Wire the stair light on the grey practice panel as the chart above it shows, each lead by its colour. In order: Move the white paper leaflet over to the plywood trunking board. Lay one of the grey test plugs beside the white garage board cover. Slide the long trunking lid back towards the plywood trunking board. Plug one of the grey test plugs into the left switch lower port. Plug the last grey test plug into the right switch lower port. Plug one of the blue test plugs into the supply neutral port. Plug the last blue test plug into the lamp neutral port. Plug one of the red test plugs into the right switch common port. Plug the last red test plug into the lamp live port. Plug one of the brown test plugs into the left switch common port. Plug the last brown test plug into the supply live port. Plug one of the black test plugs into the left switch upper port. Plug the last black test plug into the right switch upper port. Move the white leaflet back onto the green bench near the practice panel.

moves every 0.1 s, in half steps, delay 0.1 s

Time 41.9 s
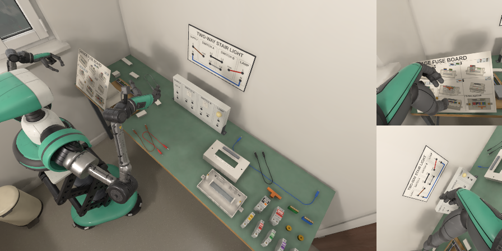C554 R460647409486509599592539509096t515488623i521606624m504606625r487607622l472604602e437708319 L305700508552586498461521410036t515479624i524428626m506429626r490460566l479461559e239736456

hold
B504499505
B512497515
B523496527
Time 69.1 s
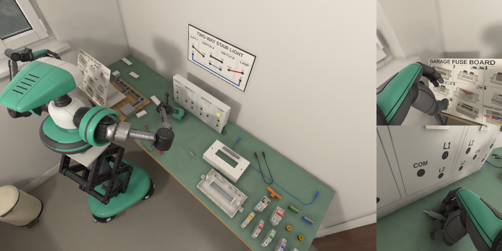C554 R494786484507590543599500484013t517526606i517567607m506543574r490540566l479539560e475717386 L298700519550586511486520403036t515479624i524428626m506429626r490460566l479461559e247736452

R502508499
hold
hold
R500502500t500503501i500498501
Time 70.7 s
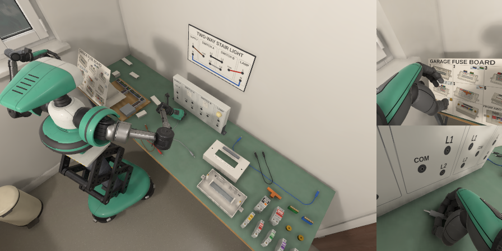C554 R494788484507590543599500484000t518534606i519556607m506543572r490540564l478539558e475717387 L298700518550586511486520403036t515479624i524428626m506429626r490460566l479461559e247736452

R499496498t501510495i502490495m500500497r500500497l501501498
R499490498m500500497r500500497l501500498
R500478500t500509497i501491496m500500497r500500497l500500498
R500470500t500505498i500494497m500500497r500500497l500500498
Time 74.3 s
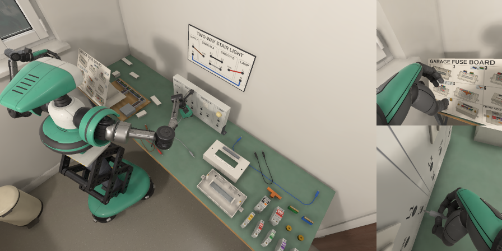C554 R509773480498579562560550438001t518534606i519556608m506545563r490543556l478542551e476711385 L298700518550586511486520403036t515479624i524428626m506429626r490460566l479461559e247736452

R506500507
R506498507
R504498505
hold
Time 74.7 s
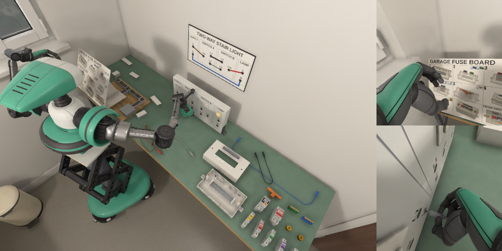C554 R510773482498579562560550438001t518534606i519556608m506545563r490543556l478542551e476712386 L298700518550586511486520403036t515479624i524428626m506429626r490460566l479461559e247736452

R502500501
hold
Rt501504499i501494497
Rt502507497i502492495r500500501
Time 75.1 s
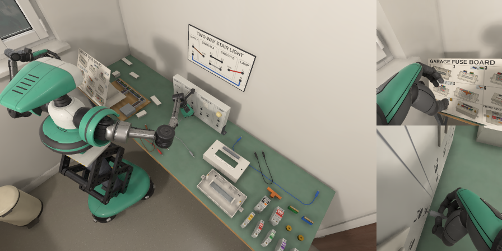C554 R510773482498579562560550438001t518534606i519556608m506545563r490543556l478542551e476712386 L298700518550586511486520403036t515479624i524428626m506429626r490460566l479461559e247736452

R504500505501502498500t502514493i503487491m500500501r500499501l500500501
R506500509503502495500t503521487i504481485
R509500512505502495500t503524484i505478482
R512498513505504496500t504525483i506477481m500500499l500500499
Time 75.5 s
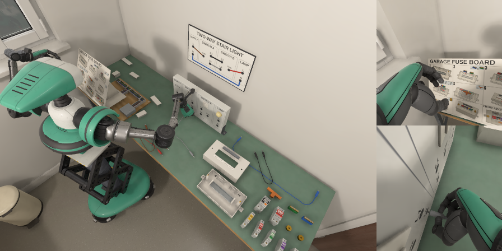C554 R511774483500578563560550438000t518535606i519556608m506544564r490542557l478542552e476712387 L298700518550586511486521403036t515479624i524428626m506429626r490460566l479461559e247736452

R512498513r500501499
R512498513
R514496513
R514496513
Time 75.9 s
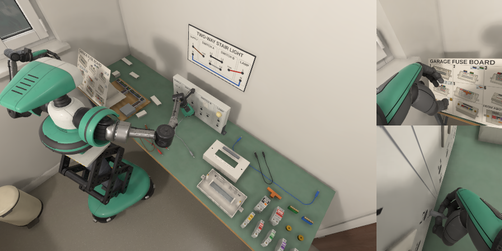C554 R512774484502577564560550438000t517536606i519556608m507544563r490543556l478542551e476713388 L298700518550586511486521403036t515479624i524428626m506429626r490460566l479461559e247736452

R514496513501500498500
hold
hold
hold
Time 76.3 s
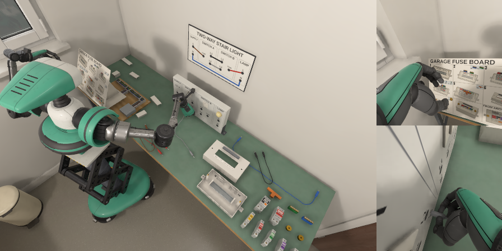C554 R512774484502577564560550438000t516536606i518556608m507544563r490543556l478542551e476713388 L298700518551586511486521403036t515479624i524428626m506429626r490460566l479461559e247736452

R505496505
R499498498
R497498497
R495498495
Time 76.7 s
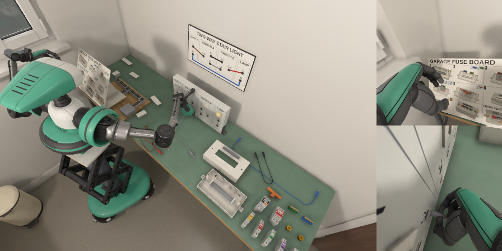C554 R512774484503577564560550438000t516536606i518556608m507544563r490543556l478542551e476713388 L298700518550586511486520403036t515479624i524428626m506429626r490460566l479461559e247736452

hold
Rt503524482m500501500
hold
hold
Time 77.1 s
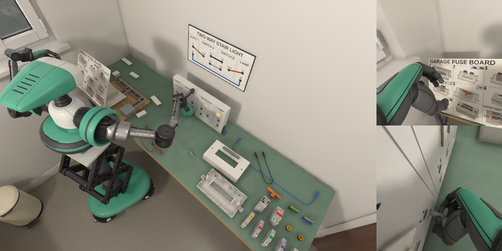C554 R512774484502577564560550438000t518536606i518556608m506545563r490543556l478542551e476713387 L298700519550586511486520403036t515479624i524428626m506429626r490460566l479461559e247736452

hold
hold
Rt501513492i503486491
Rt500499500i500499500
Ri500501500
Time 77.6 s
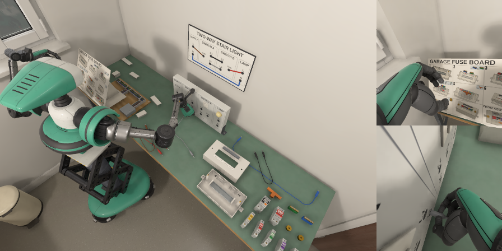C554 R512774484502577564560550438000t518535606i519556609m506545563r490543556l478542551e476713387 L298700519550586511485520403036t515479624i524428626m506429626r490460566l479461559e247736452

Rt500498500i500502500
Rt500498499i500502499
Rt500497499i500502499
Rt500492501i499509499m500499504r500498504l501499503
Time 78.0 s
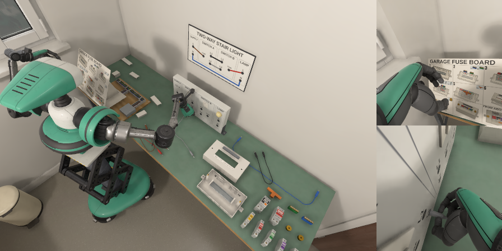C554 R512774484503577564560550438004t518533606i518559608m506545563r490543556l478542551e476713387 L298700518550586511485520403036t515479624i524428626m506429626r490460566l479461559e247736452

Rt500494501m500498507r500499503
Rm500498507r500498507l501498506
Rm500500506r500500504
R497490490m500500504r500500504l500500503
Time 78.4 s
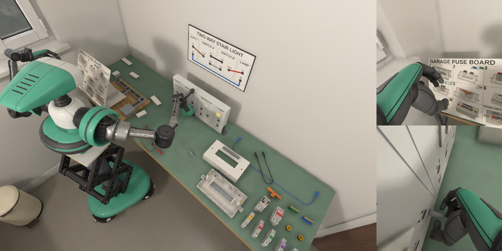C554 R512774484503577564560550438014t518526607i517567608m506543571r490541562l479539557e476713387 L298700518550586511486520403036t515479624i524428626m506429626r490460566l479461559e247736452

R490474472m500500503r500500502l500500502
R481454453498496499500r500500502
R472440443492486494500
R463430442488478487500r500499501l501500501
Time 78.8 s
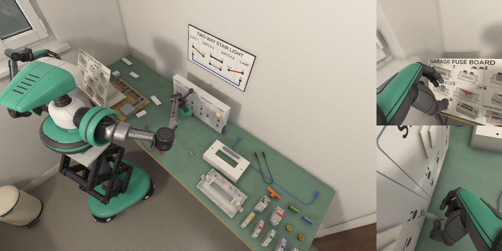C554 R509767477502577563562549439014t518526607i517567608m506543574r490541565l478539559e476710381 L298700519550586511485520403036t515479624i524428626m506429626r490460566l479461559e247736452

R457422448485472481500
R452424455485470481500r500499501l500500501
R454430459487472483500
R461440465489478484500
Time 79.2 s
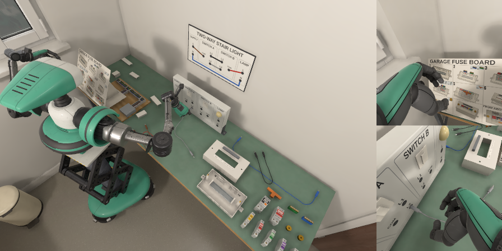C554 R499749465501584555580532450014t518526607i517567608m506543574r490540566l479539560e475700366 L298700518550586511485520403036t515479624i524428626m506429626r490460566l479461559e247736452

R470454473493486489500
R481470482496492495500
hold
hold
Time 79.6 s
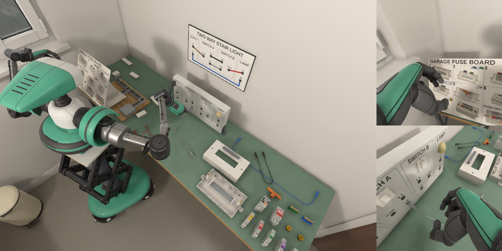C554 R494743460502585552585526455014t518526607i517567608m506543574r490540566l478539560e473697362 L298700518550586511486520403036t515479624i524428626m506429626r490460566l479461559e247736452

hold
hold
hold
B500498500
B500495499
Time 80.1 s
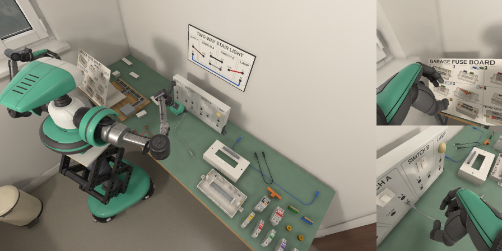C554 R494743460502585552585526455014t518526607i517567608m506543574r490540566l478539560e474697362 L298700518550586511486520403036t515479624i524428626m506429626r490460566l479461559e248736451

B499491498
R503500497 B499487498
B499484497
B498480497
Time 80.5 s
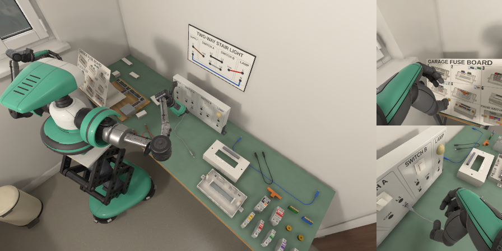C554 R497743458502585552585526454014t518526607i517567608m506543574r490540566l478539560e476697359 L301700517551586510485520403036t515479624i524428626m506429626r490460566l479461559e250736450

B498477496
B498473495
B497470494
B497466494
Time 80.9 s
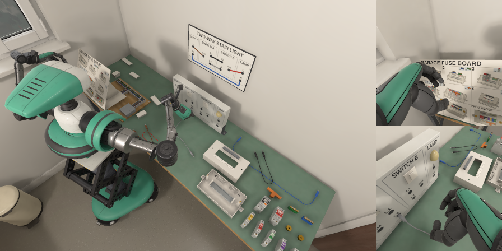C554 R508742450503585552584526453014t518526607i517567608m506543574r490540566l478539560e486697350 L312700512551586510484520403036t515479624i524428626m506429626r490460566l479461559e262736445

B497464494
B497461494
B496458493
R500500500 B496455492
